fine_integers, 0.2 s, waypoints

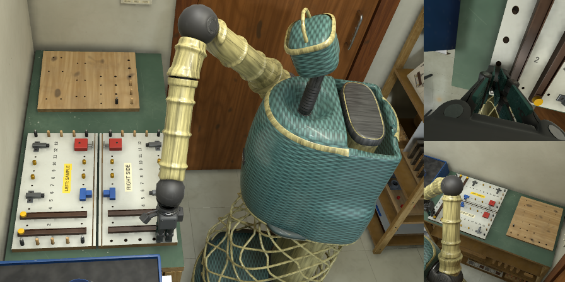R 447 273 41, 0 0 -100, 14 -99 0, 10. Base. Camera 479 1202 1472, -9 -69 -72, -99 -1 14
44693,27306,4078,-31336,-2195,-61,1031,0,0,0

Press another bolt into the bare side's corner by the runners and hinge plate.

44668,27223,4255,-31361,-2227,-81,0,-2,1,-3
